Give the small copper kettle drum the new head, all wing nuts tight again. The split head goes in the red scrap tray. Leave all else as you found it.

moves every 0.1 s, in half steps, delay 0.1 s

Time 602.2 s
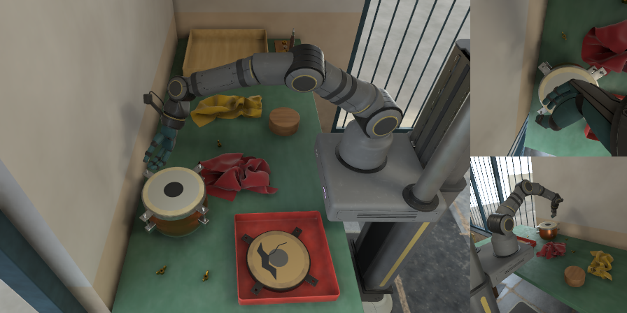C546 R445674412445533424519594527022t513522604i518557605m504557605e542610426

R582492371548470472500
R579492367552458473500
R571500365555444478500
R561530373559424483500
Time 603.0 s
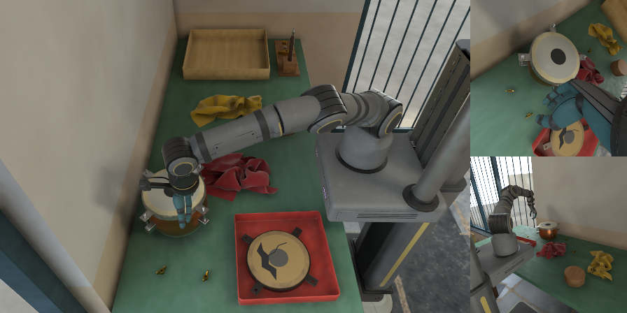C546 R472687369506589454485546588022t513522604i518557605m504557605e548623395

R534642459549388526500
R533632463540396530500
R530616468531408532500
R526592475520428527500
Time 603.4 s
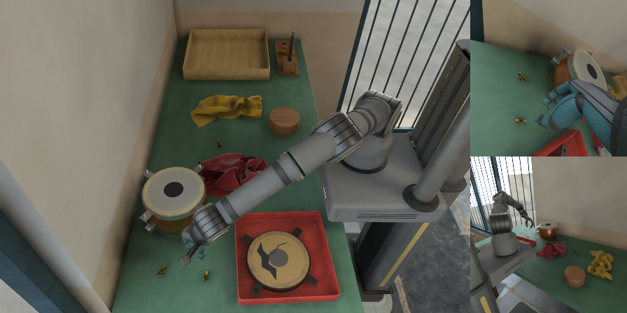C546 R477709363512598487432518571022t513522604i518557605m504557605e555627385

R520566484513448522500
R512536493505470514500
hold
hold
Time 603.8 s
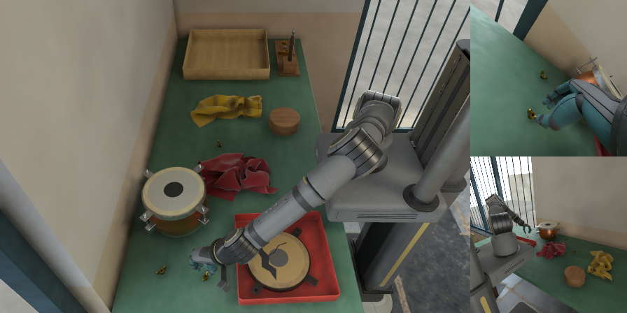C546 R481723359500600500409500541022t513522604i518557605m504557605e564630378

R500500502
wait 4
R497500503
hold
hold
